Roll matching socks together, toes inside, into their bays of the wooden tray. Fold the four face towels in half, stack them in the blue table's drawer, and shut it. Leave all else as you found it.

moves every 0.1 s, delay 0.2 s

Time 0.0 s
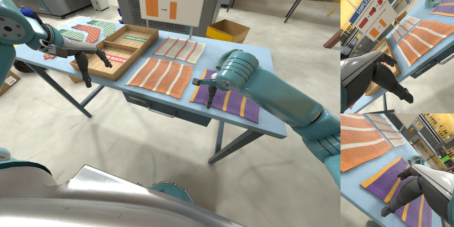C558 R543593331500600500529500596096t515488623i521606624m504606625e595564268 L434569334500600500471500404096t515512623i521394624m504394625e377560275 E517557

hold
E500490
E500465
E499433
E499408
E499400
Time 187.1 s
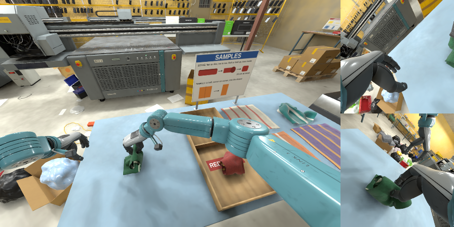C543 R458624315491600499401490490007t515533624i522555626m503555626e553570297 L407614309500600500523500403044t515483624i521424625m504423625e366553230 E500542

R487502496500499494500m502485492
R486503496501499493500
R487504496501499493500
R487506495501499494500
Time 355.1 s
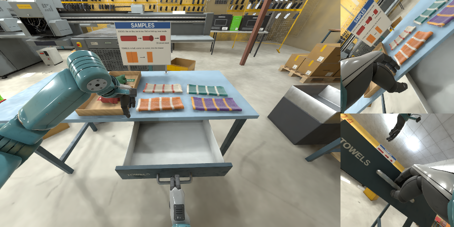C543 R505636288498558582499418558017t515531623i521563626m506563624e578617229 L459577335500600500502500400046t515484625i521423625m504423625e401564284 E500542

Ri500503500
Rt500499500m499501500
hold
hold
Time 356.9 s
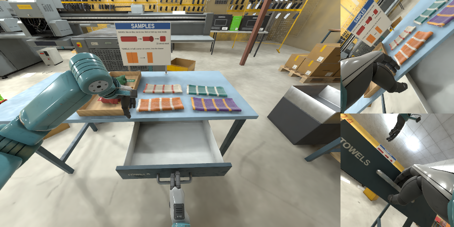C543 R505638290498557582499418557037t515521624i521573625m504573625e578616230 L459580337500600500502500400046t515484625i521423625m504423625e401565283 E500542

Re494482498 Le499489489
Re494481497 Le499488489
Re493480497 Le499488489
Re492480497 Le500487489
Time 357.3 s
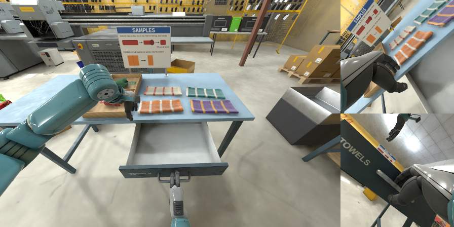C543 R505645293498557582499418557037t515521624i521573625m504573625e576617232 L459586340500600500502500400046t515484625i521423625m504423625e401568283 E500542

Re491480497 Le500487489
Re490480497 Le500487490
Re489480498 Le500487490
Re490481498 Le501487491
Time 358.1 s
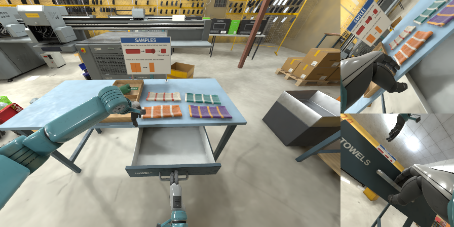C543 R505663300498557582499418557037t515521624i521573625m504573625e567618237 L459605347500600500502500400046t515484625i521423625m504423625e401575281 E500542

hold
hold
hold
hold
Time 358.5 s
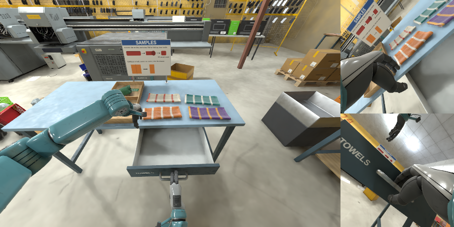C543 R505666301498557582499418557037t515521624i521573625m504573625e566619238 L459608348500600500502500400046t515484625i521423625m504423625e401576281 E500542

R500494493498500500500
R501487487496500500500 L500500501
R504476490496500500500 L500502503
R506467497 L500503504501500500500
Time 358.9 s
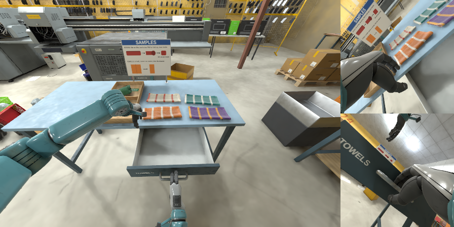C543 R504665300498559581499419559037t515521624i521573625m504573625e567619237 L459608348500600500502500400046t515484625i521423625m504423625e401576281 E500542

R510464503 L499503505
R513465507500500500500e524492506 L499503505
R516469515498500500500 L499504505501500500500
R517473522497500500500 L499505506
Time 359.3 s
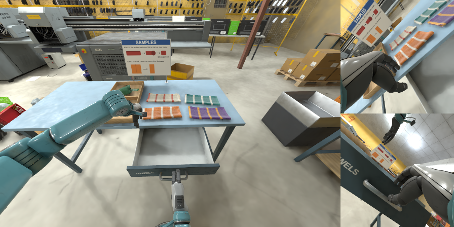C543 R508651298498562578499422562037t515521624i521573625m504573625e579616237 L459609350500600501502501400046t515484625i521423625m504423625e402576281 E500542

R517477527495500499500 L499506506501499500500
R515480530494500499500 L499505507
R511482533493500500500 L499505508501500500500
R507482535492500500500e506491522 L499506509501500500500
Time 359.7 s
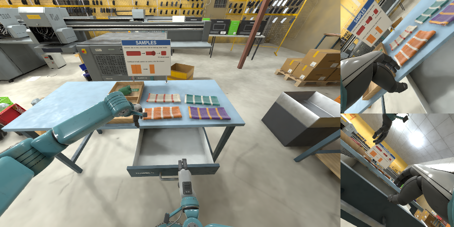C543 R514641306498566575498425566037t515521624i521573625m504573625e586614241 L458611352500600502502502400046t515484625i521423625m504423625e402577282 E500542

R504483536491500500500e502491526 L499507509501500500500
R502484537491500500500e499492526 L498507509501500500500
R501485537491500500500e496492526 L498507510502499500500
R500486538490500500500e494490528 L498507510
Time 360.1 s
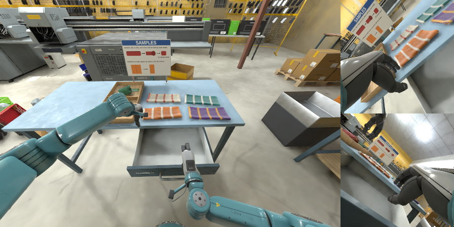C543 R518633323499576565498435576037t515521624i521573625m504573625e589609252 L458614356500600503503503400046t515484625i521423625m504423625e404578282 E500542

R500488539489500500500e492488529 L499508510502500500500
R499489539489500500500e490487530 L499508511
R499492539488500500500e488486530 L499508511501500500500
R498495540488500500500e486485530 L498508511502499500500
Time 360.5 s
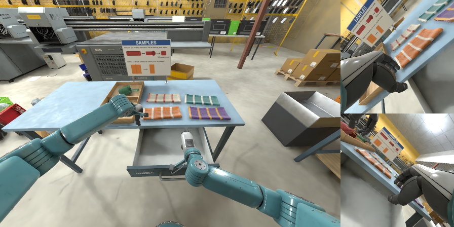C543 R518629337499584555498445584037t515521624i521573625m504573625e587606262 L457617360500600505503505400046t515484625i521423625m504423625e405579282 E500542

R497497540488500500500e484483530 L498508512
R496498540488500500500e481481529 L498508512
R495499540487499500500e478479529 L498508512502500500500
R494499539487499500500e475476529 L498509512
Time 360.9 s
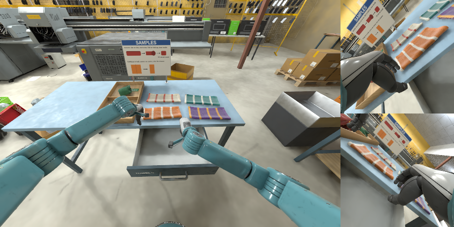C543 R517626354499592539498461592037t515521624i521573625m504573625e581599275 L456621365500600507504507400046t515484625i521423625m504423625e407580283 E500542

R493499537487499500500 L499509511502499500500
R493499534489498500500 L499507510
R494499525492499500500 L498506507
R496500516494500500500 L499504505501500500500
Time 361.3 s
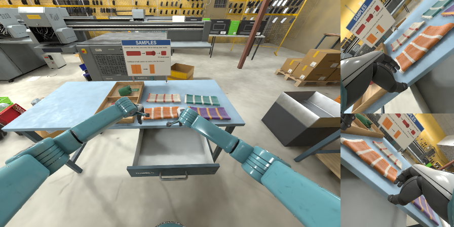C543 R513626372499598518496482598037t515521624i521573625m504573625e566586289 L455625371500600510505510401046t515484625i521423625m504423625e411580285 E500542

R498500508 L500502503
hold
hold
hold
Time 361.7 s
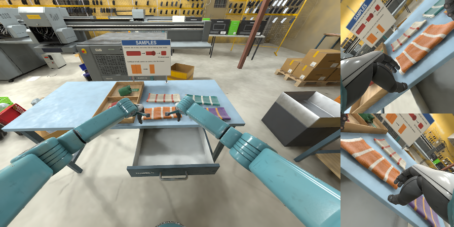C543 R512626377499599510495490599037t515521624i521573625m504573625e561582292 L455626373500599510505510401046t515484625i521423625m504423625e412581285 E500542

hold
hold
hold
L499500499
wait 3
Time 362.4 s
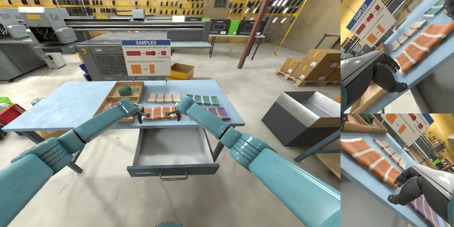C543 R512626377499599511495489599037t515521624i521573625m504573625e561582292 L455626373500599511505511401046t515484625i521423625m504423625e412581285 E500542

B504500500
B516500500
B529499500
B533499500
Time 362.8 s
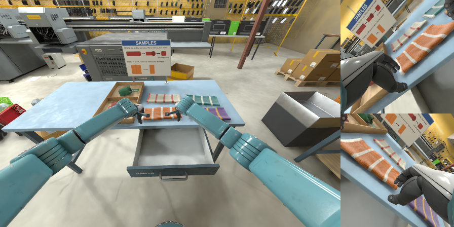C543 R512626378499599511495489599037t515521624i521573625m504573625e561582292 L455626373500599511505511401046t515484625i521423625m504423625e412581285 E500542

B525500500
R500498498
hold
hold
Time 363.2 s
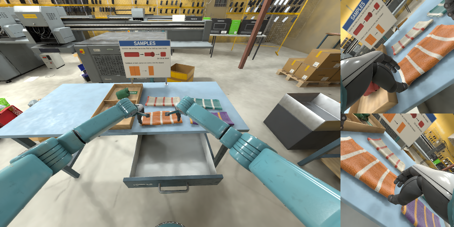C543 R512627377499599510496490599037t515521624i521573625m504573625e561582290 L455627373500599510505510401046t515484625i521423625m504423625e412581283 E500542

hold
hold
hold
hold
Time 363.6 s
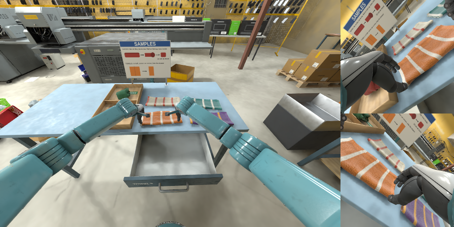C543 R512626377499599511495489599037t515521624i521573625m504573625e561582292 L455626373500599511505511401046t515484625i521423625m504423625e412581285 E500542

hold
R498504503500499500500t500499500i500501500m500501500 L501504503500499500500t500499500
R495508506500498500500t500496500i500504500m500504500 L503508505
R494514507500498500500 L504515506500499500500
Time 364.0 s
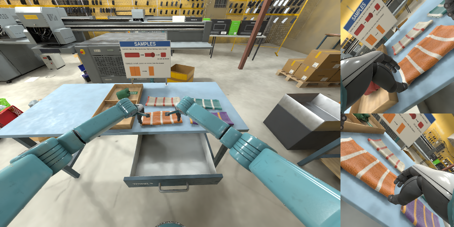C543 R512627378499599511495489599037t515521624i521573625m504573625e561582292 L455627373500599511506511401046t515484625i521423625m504423625e412581285 E500542

R495519506 L503519506500498500500
R497521503500499500500 L502521503
R499519501 L501520501
R500515500 L499515500
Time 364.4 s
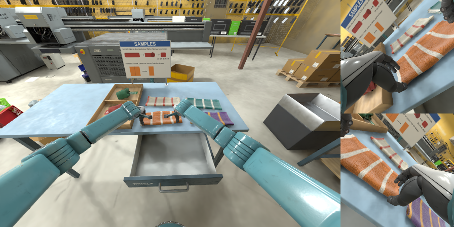C543 R510633380499599510493490599045t515517624i521577625m504577625e556581292 L456633376500599510508510401045t515483625i521423625m504423625e416582286 E500542

R500510500 L500509500
R500505500 L500505500
L500502500
hold
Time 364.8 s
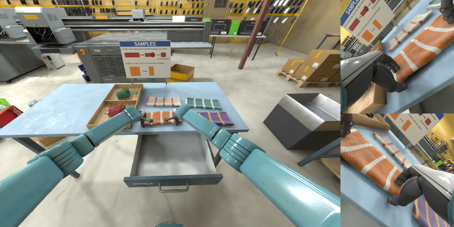C543 R509639380499599510492490599045t515517624i521577625m504577625e553582291 L456639376500599511508511401045t515483625i521423625m504423625e418585285 E500542

hold
R500501500 L500501500
R500502500 L500502500
Rm500500501 L500503500
hold
R500502501 Lt500501500m500501500
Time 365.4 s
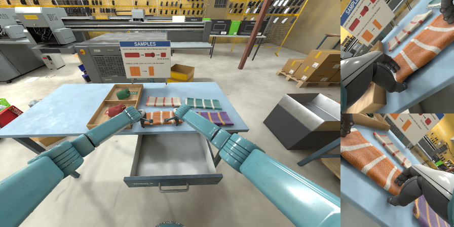C543 R509639380499599511492489599045t515517624i521577625m504577625e553582292 L456639376500599511508511401045t515483625i521423625m504423625e418585285 E500542

R500503501m500499500 L500504500
hold
Li500501501
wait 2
Rt500505500i500495500m500494500 L500503501t500495500i500505500m500505500
R500502502 L500503502500500501500i500507499
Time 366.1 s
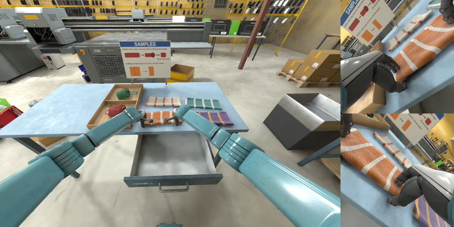C543 R509639381499599511492489599045t515517624i521577625m504576626e552582292 L456639376500599511508511401044t515483624i521423626m504423625e419585286 E500542

R500502503i500495500 L500503503i500507499m500505500
R500502504t500504500i500495500m500494500 L499503503t500495500i500507500m500505500
R500502503501500500500t500504500i500495500m500494500 L499503503t500495500m500505500
R500502503502500500500t500504500i500495500m500495500 L499503503501500501500i500505500m500505500
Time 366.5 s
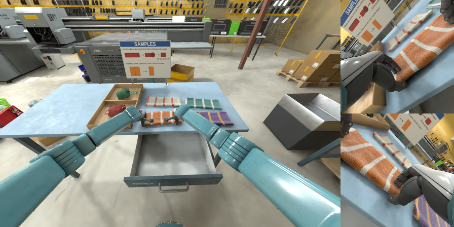C543 R509639381499599511492489599036t515521624i521572625m504571625e552582292 L456639377499599511507511401036t515480624i521430625m504428625e419585286 E500542

R500503503502500500500t500504500i500495500m500494500 L499503503502500501500t500495500i500507500m500505500
R500503503502500500500t500504500i500495500m500494500 L499503503503500500500t500495500i500506500m500505500
R500503503503500500500t500505500i500495500m500494500 L499504503503500500500t500495500i500506500m500505500
R501503503503500500500t500505500i500495500m500494500 L499504503503500500500t500494500i500507499m500505500
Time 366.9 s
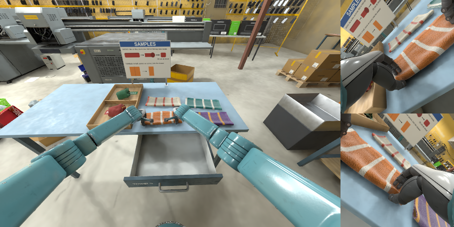C543 R509639383499599514492486599025t515525624i521565625m504564626e551581292 L456639378499599514507514401024t515475625i521437626m504435625e420585286 E500542

R501503503504501500500t500505500i500495500m500494500 L499504503504500501500t500494499i500507499m500505500
R500503503504501500500t500505500i500495500m500494500 L499504503504500501500t500494499i500507499m500505500
R500504502505500500500t500505500i500495500m500494500 L499504502505500501500t500494500i500506500m500505500
R501504502507500500500t500505500i500495500m500494499 L499504502507500500500t500496500i500505500m500505500
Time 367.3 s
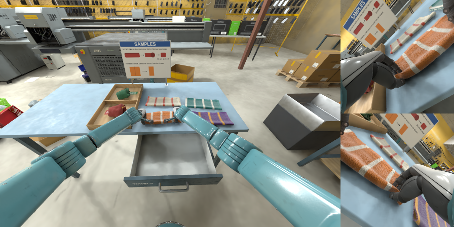C543 R509639384499598519493481598014t515530624i521560625m504558626e551582292 L456639380498598518507518402013t515470624i521442626m504440625e420585286 E500542

R501503502506500500500t500505500i500495500m500494499 L499504502506500500500t500496500i500506500m500505500
R501504501503500500500t500506500i500494500m500493499 L499504502503500501500t500494500i500507499m500505500
R501504501501500500500t500507499i500493499 Lt500493500i500508498m500506500
Rt500503499i500492498m500494499 L499504501501500500500t500498499i500506498m500506499
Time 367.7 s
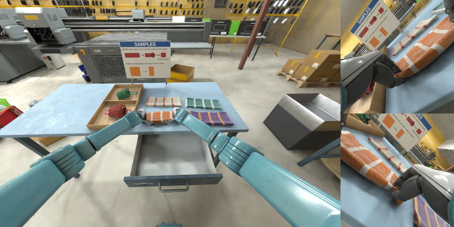C543 R509639385498596527493473596007t515532625i521555626m504553626e553585291 L456639381498596526507526404007t515468625i521446626m504445626e419587284 E500542

Rt501512496i499492497m501495497 Li500504499m500507499
Rt502526491i498484493m501491495 L499505500t501486496i499508497m501505497
R501504500t504538483i497477488m501487492 Lt503472491i498515493m501508495
R501503500t505541481i497475487m501486492 Lt505460483i497523488m501511492
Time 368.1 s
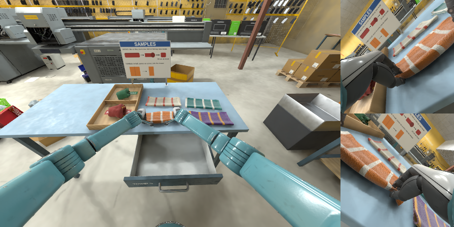C543 R509639385498596527493473596004t515532625i521552626m504551626e553585290 L456638381498596528507528404005t515469625i522450626m504449627e419588284 E500542

Lt505458480i497525487m501513492
Lm501512493
hold
Lm503511494
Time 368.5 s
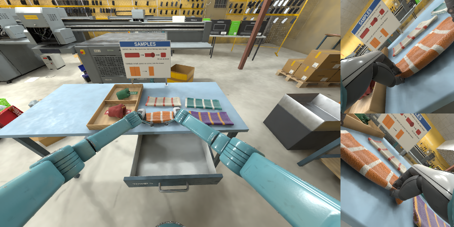C543 R509639385498596527493473596002t515534625i521551626m506551626e553585290 L456639381498596527507527404001t515466625i521451625m502450625e419588283 E500542

Rt505540480m500485491
R502500499 L501501499
R504495496 L503496497
R507490493500501500500 L506490494
